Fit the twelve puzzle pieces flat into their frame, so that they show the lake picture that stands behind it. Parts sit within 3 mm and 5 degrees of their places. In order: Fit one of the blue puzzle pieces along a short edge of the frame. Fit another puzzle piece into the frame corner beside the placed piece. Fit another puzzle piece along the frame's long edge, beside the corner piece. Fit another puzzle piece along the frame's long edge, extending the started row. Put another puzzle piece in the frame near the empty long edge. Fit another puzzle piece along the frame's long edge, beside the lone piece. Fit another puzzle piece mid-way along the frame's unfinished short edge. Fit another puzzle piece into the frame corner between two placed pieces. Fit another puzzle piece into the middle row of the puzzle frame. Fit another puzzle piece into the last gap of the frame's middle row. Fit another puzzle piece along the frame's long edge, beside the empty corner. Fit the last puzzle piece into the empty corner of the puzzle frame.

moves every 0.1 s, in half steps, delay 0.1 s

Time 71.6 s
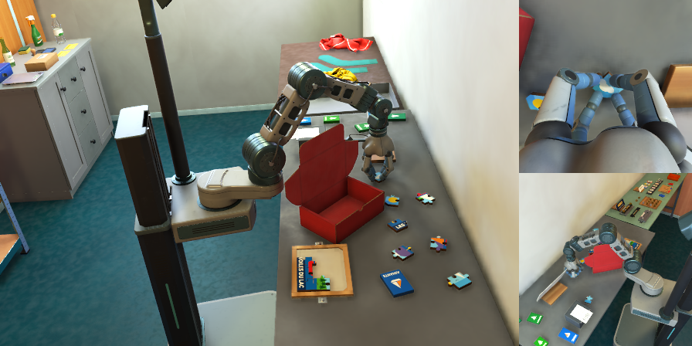C532 R578752641500600500581500559035t500474658i523500657m500528658r479500658e520650619

R509436491t500504499i495500498m500495498r504500498
R518412473
R524400454500498500500t500504498m500494498r505500498
R515408427500492500500t500505498i494500498m500493498r506500498
R501428403499484502500i493500497m500492497r507500497
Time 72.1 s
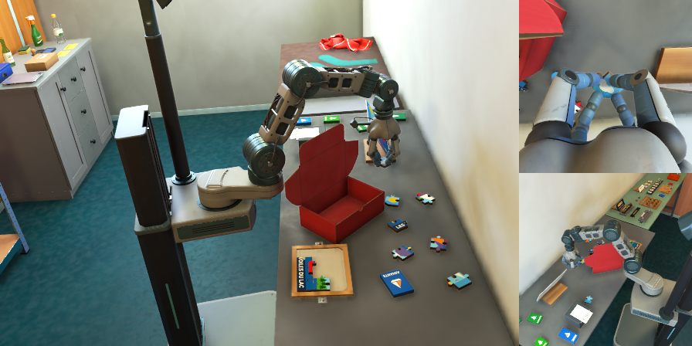C532 R582729631501600500579499561035t500474658i523500657m500528658r479500657e515645612

R483452385499480502500
R471472377500478500500
R462488374500474500500
R457498374499474502500
R454504377499474502500e455490434
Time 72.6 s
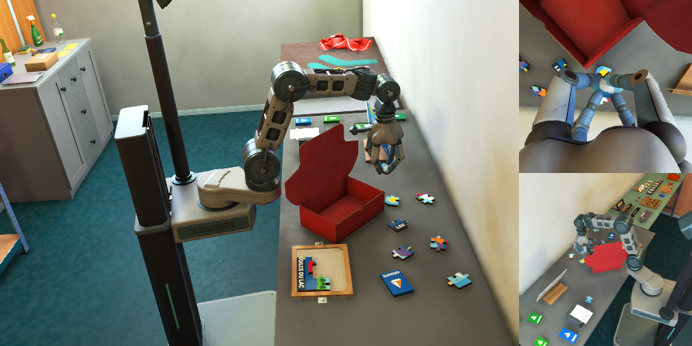C532 R575722602500600500566499575035t500474658i523500657m500528658r479500657e506641598

R450508379500474500500
R446510379500472500500
R444512383499472502500
R440516385497472501500
R437518386498472499500
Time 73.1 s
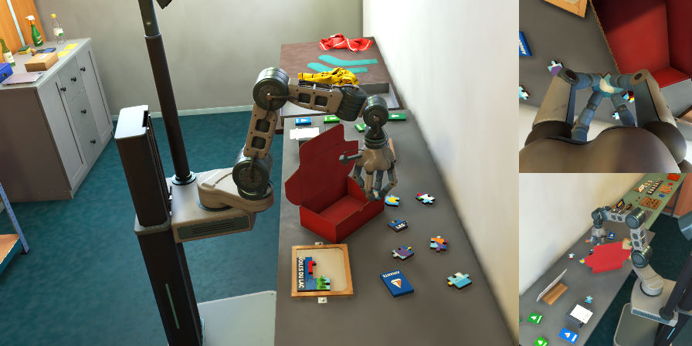C532 R559725567500600500543500591035t500474658i523500657m500528658r479500657e491639580

R431528394500470500500
R426538403499470502500
R420548416499470502500
R413554428498470499500
R417554443498474499500
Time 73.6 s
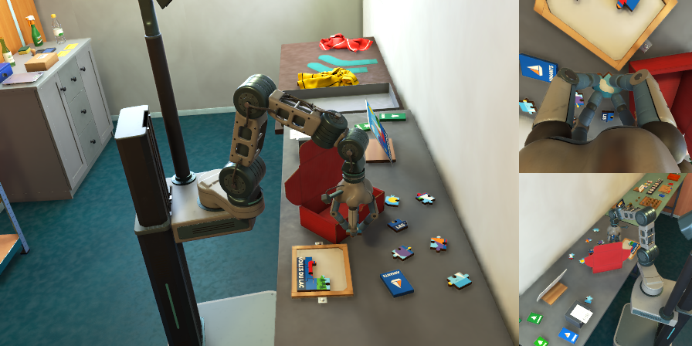C532 R541735544500600501519499598035t500474658i523500657m500528658r479500657e483638570

R430550457500478500500
R453546473499484502500
R474540484499492502500
R488524494
R495510497498500499500i494500497m500493497r505500497
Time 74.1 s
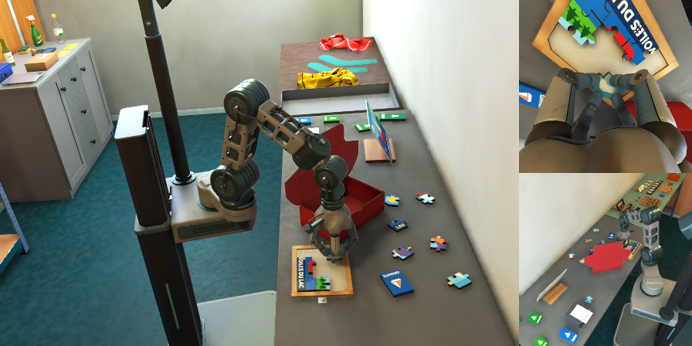C532 R527747535500600500504500600035t500474658i523500657m500528658r479500657e477639564

R498504499t500504499i495500498m500495498r504500498
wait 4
R500500500
hold
R499500502
hold
hold
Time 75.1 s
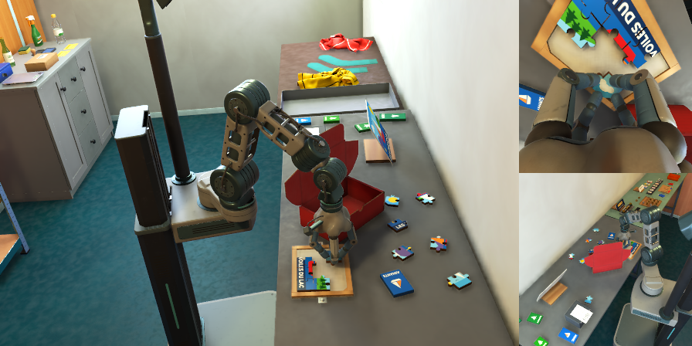C532 R527748535500600500504500600035t500474658i523500657m500528658r479500657e477639564

hold
R498502499
R497506501
R497510501
R500512500
R500510500
R502506501
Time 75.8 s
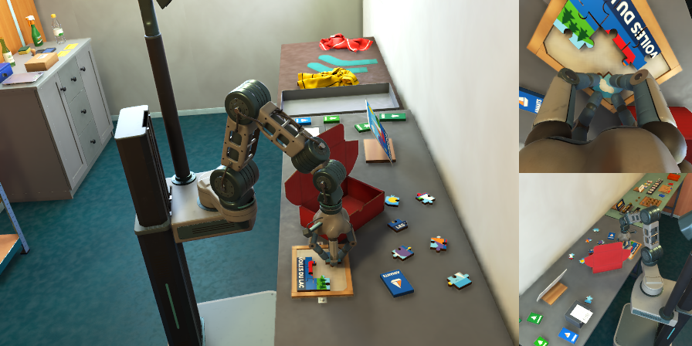C532 R526750535500600500504500600035t500474658i523500657m500528658r479500657e478639563

R501504503
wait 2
Rt500504498m500494498r505500498
Rt500501499i498500499m500497499r501500499
Rt500497500i505500500m500501500r494500500
Rt500494500i509500500m500504500r489500500
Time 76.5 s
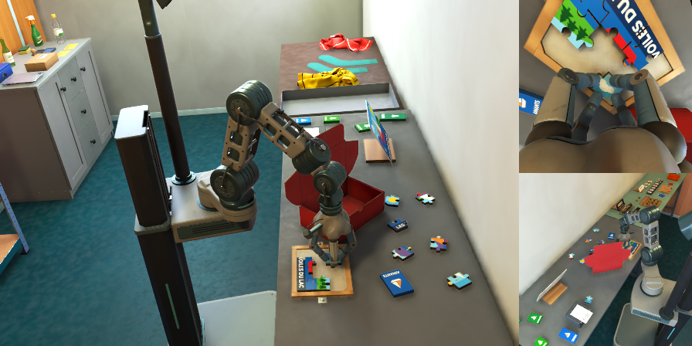C532 R527751535500600500504500600035t500474657i523500657m500528657r479500657e479639563

Rt500494500i509500500
R500498500m500504500
Ri503500500m500503500
Rm500501500
hold
hold
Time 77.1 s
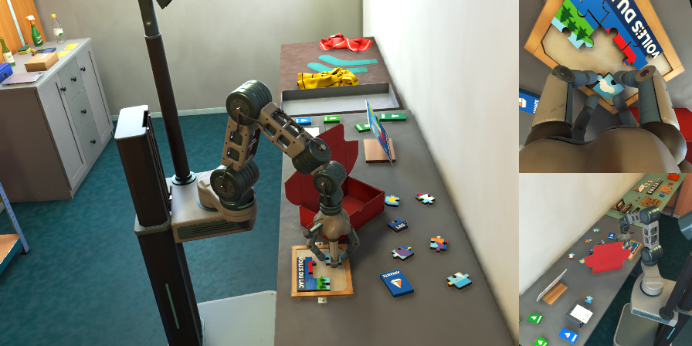C532 R527751535500600500504500600046t500468657i532500657m500533657r468500657e479639563

R500498500
R500490500
R501478503500498500500
R501458512500496500500
R502438526500494500500
R503416547500492500500
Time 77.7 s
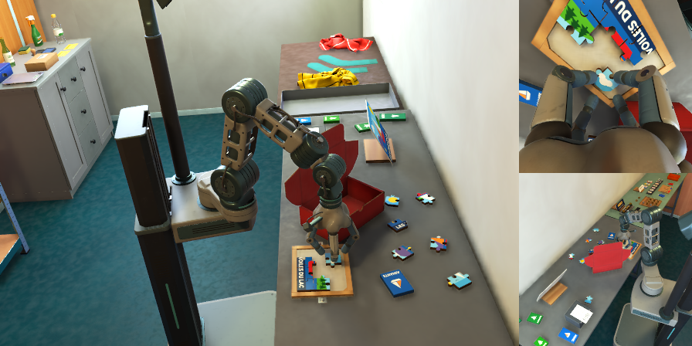C532 R527744537500600500502500600046t500468657i532500657m500533657r468500657e476638565

R504400561502488501500
R505390568502486501500
R506388571502486501500e451498529
R506386571502486501500
R504386570501486503500
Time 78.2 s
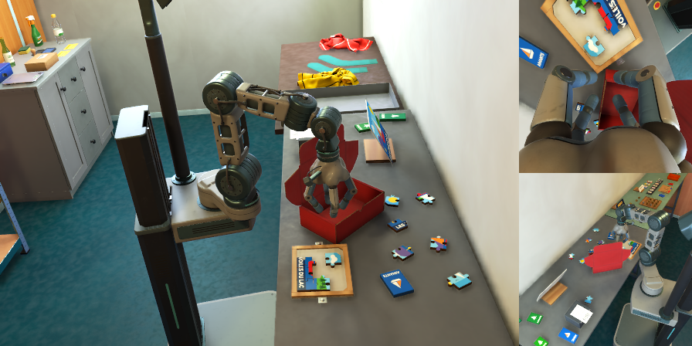C532 R528713556501600500489500599046t500468657i532500657m500533657r468500657e460636577

R505388573501486503500
R505390577502484501500
R501396581502484501500
R499404589501484503500
R492420602501482503500
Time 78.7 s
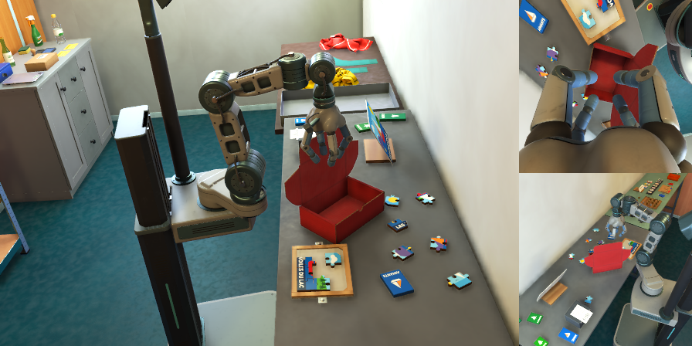C532 R529687574501600500477500597046t500468657i532500657m500533657r468500657e457637581

R486438614502480501500
R479462622502480501500
R477486628501480503500
R478516628501478503500
R480538625502478501500
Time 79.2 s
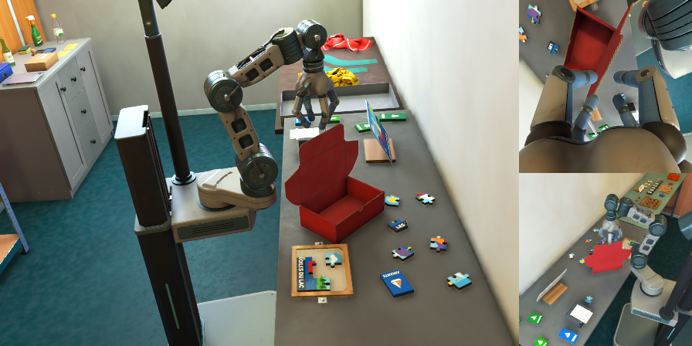C532 R524676605500600499460501592046t500468657i532500657m500533657r468500657e460638584

R486562614502478501500
R494580603502478501500
R502596591502478501500
R507606582502478501500
R510610577503478499500
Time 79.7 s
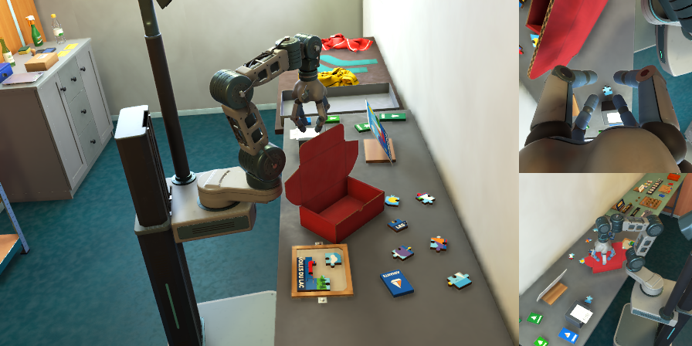C532 R522699635499600499441500581046t500468657i532500657m500533657r468500657e468638588

R510612575501478498500
R511612574500478500500
R513610574499478502500
R512606576498478504500
R509602574495478504500
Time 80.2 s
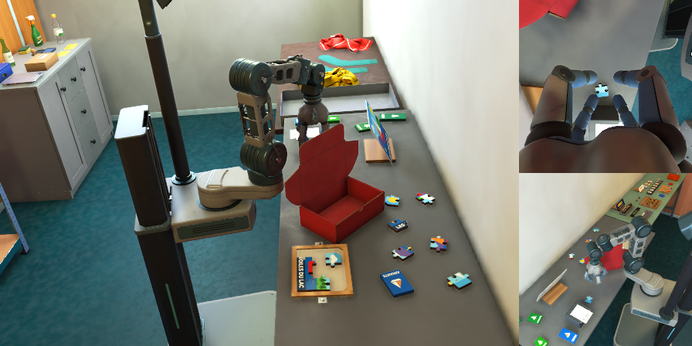C532 R525727655498600497426500567046t500468657i532500657m500533657r468500657e483636606

R507592569495482504500
R506580557496486503500
R502562539497490501500
R501544523500492500500
R501526512500496500500
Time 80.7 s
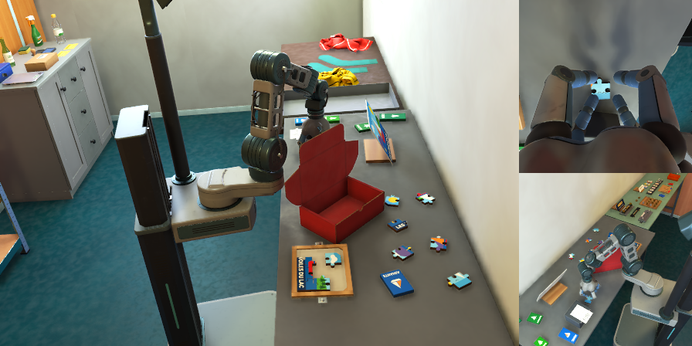C532 R526745667495600493418500558046t500468657i532500657m500533657r468500657e493638624

R501512503
R502504501
hold
R500500500
hold
R500502500
R502508501
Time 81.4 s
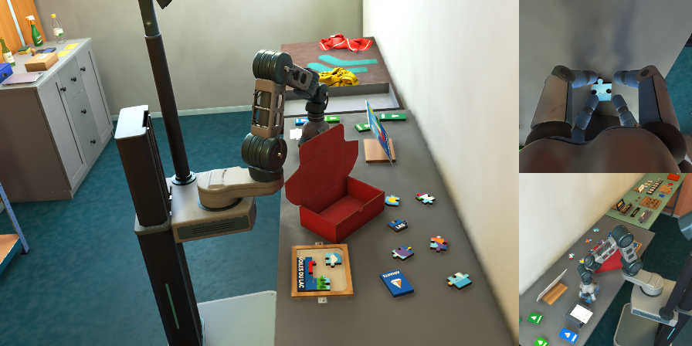C532 R526748668495600493418500557046t500468657i532500657m500533657r468500657e495639627

R503514499
R503514499
R500514500
R500512500
R500510500
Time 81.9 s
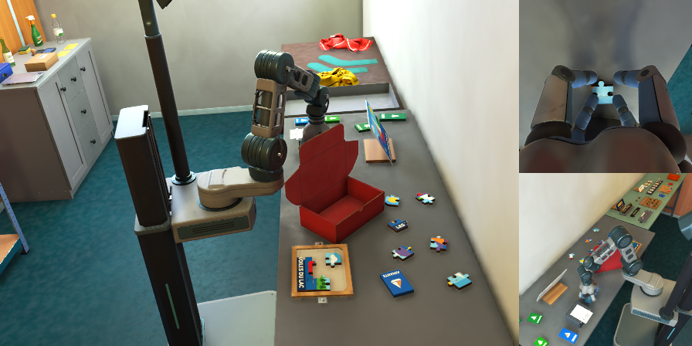C532 R527751668495600493418500557046t500468657i532500657m500533657r468500657e497640629

R498504495
R494502490
R489500483
R483500476
R482500475
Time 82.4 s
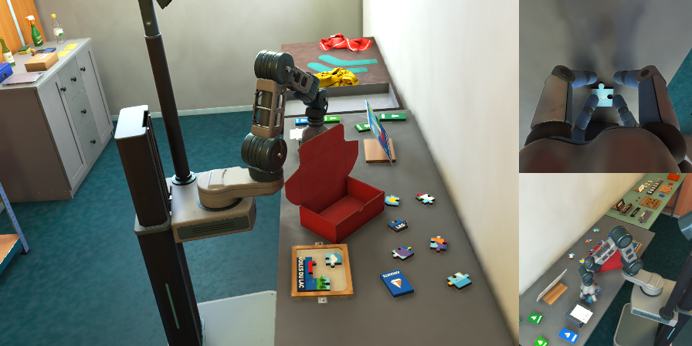C532 R526752666495600493418500557046t500468657i532500657m500533657r468500657e496640627

R483498476
R490490484r499500501
R496480495500504500500
R500482504501518498500
R502490510502532496500
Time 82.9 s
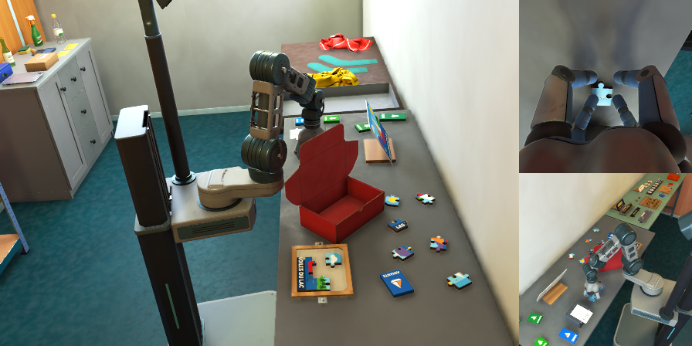C532 R522750661495600493418500558046t500468657i532500657m500533657r467500658e493638622

R502494510502540496500r501500499
R502494510502542496500
R502494510503542495500
R502496510503542495500
R502498510502542496500
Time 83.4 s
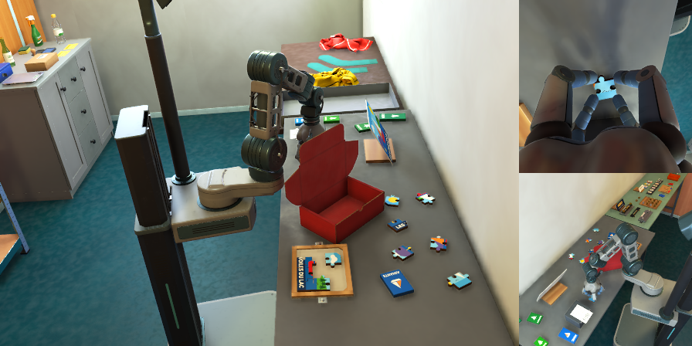C532 R523748664497600496443502582046t500468657i532500657m500533657r468500657e491637621

R502500510504540497500
R502500510504540497500
R501500507504536497500
R502500505503524499500
R501500503501510498500
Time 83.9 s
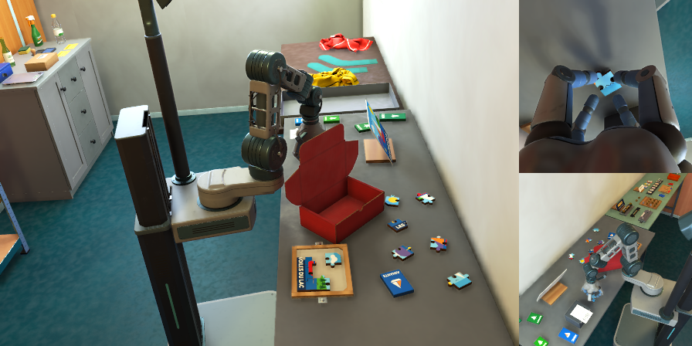C532 R523748667500600500480500598046t500468657i532500657m500533657r468500657e490637622

hold
hold
hold
R499504502500510500500
R501508503500520500500
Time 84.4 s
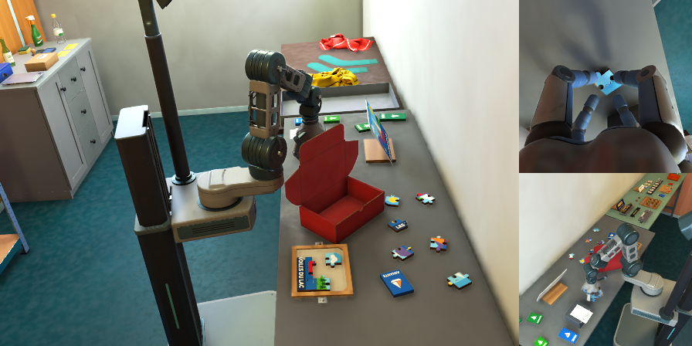C532 R523748667500600500483500599046t500468657i532500657m500533657r468500657e490637622

R502516501500516500500
R500520500
R498520499
R498514499
R500508500
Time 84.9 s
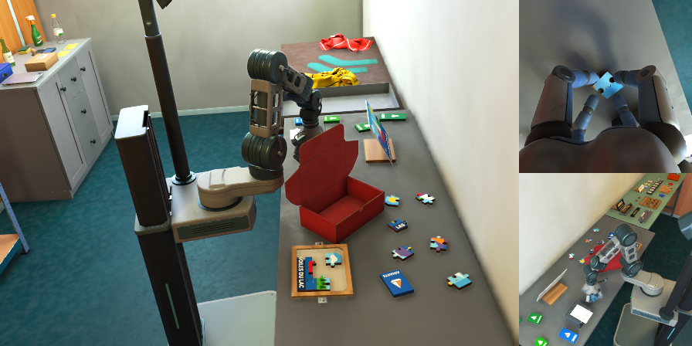C532 R523752667500600500492500600046t500468657i532500657m500533657r468500657e492638625

hold
hold
Rt500505500i495500500m500495500r504500500
hold
Rt500505500m500498500
Rt500506499i495500500m500500499r504500500
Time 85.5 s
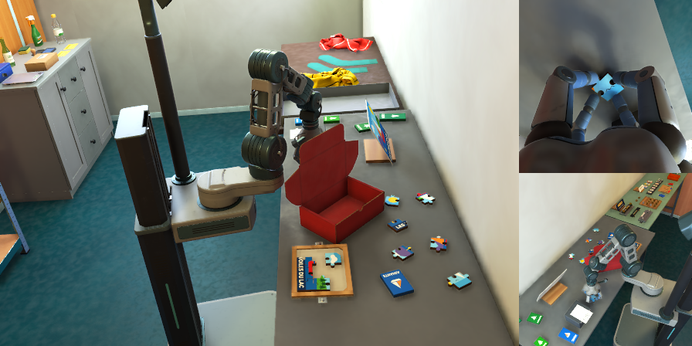C532 R523753667500600500492500600042t500470658i529500657m500531658r471500657e492638625

Rt500505500i495500500r504500500
Rt500499500m500501500
Rt500499500i495500500r504500500
Ri495500500r504500500
Ri495500500r504500500
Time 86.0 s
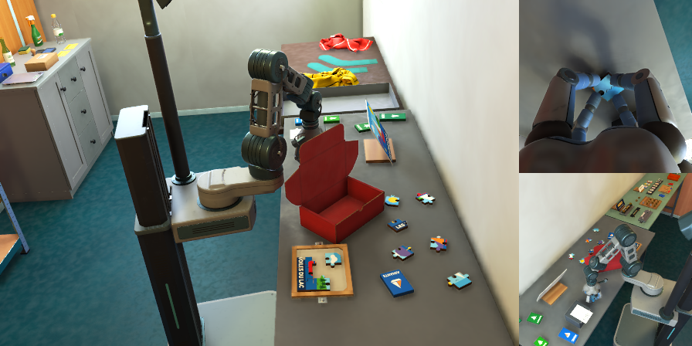C532 R523753667500600500492500600039t500474657i524500657m500532657r476500657e492638625

Ri495500500r504500500
Ri494500499r499500500
Ri493500499
R501504498i493500499
Rt500502499i496500498m500496498r505500498
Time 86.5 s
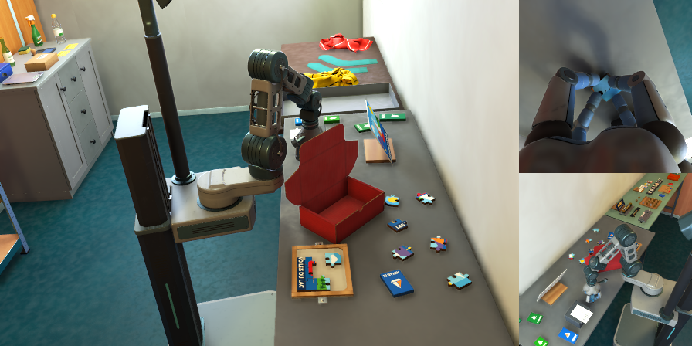C532 R523752668500600500492500600040t500473657i519500658m500532658r476500658e492638625

Rt500505498i493500496m500492497r510500496
hold
Rr510500497
hold
hold
R501504498
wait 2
R501496498
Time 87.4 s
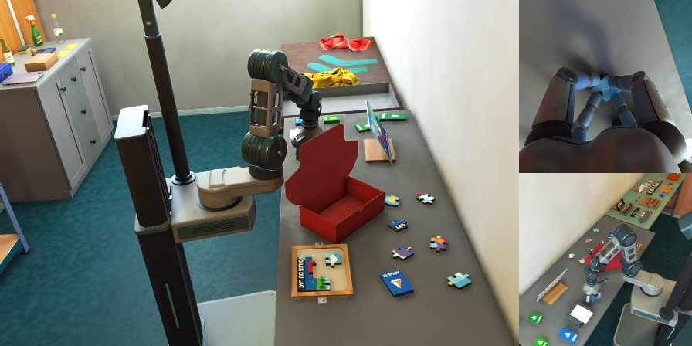C532 R523752667501600500492500600035t500474657i519500658m500528656r476500658e492638625

R501486498499502502500
R509466496499506502500
R522444493500510500500m500499500
R545426487500518500500e493496461
R565414480500526500500t500501500
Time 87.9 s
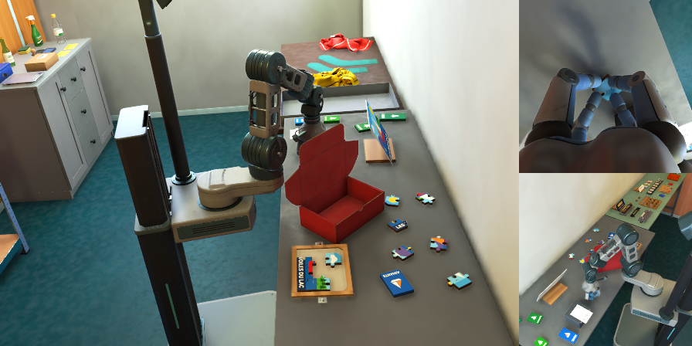C532 R525745667500600500496500600028t500477656i519500658m500524655r476500658e490637621

R578410471500532500500
R584410469500534500500
R587412466500534500500
R591416464500534500500
R592420458499534502500
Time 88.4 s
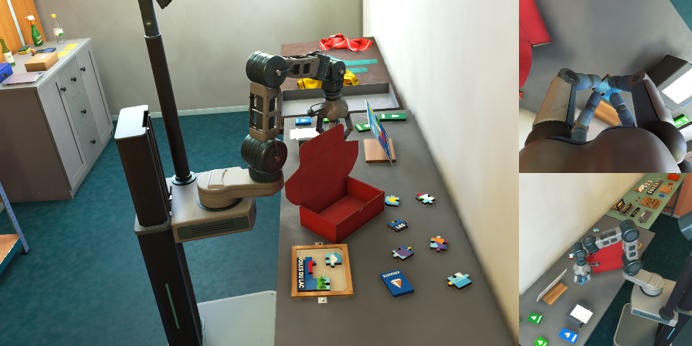C532 R546722659500600500524499597028t500477656i519500658m500524655r476500658e491637615

R594426450500534500500
R591436437498532499500
R585450423498532499500
R568470404500534500500
R547488387500534500500
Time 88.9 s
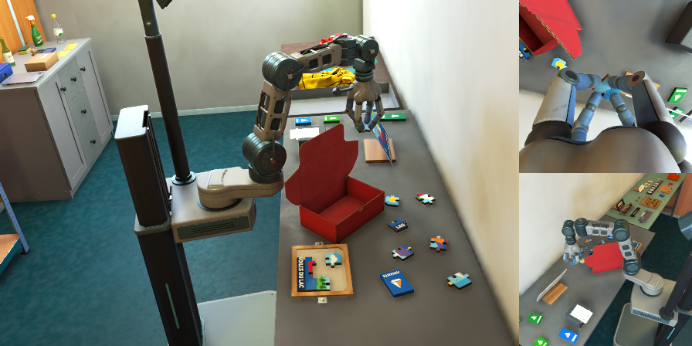C532 R569703644500600500552500586028t500477656i519500658m500524655r476500658e503640616

R517506376501534498500
R492520376501532498500
R471528379498532499500
R462532383498530499500
R453534387500528500500
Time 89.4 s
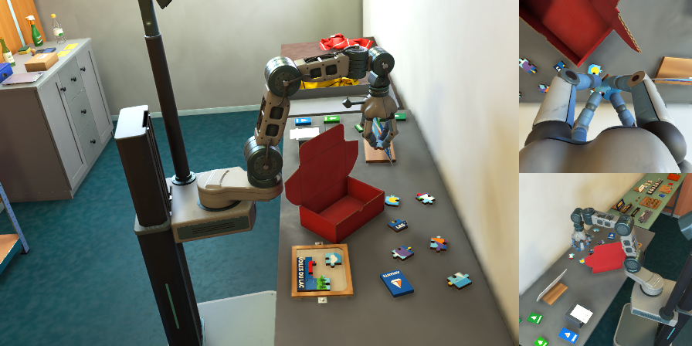C532 R572705612500600500575500566028t500477656i519500658m500524655r476500658e501639603

R449534386500530500500
R446534386499528502500
R445534388499528502500
R446534386500526500500
R447532385498526499500
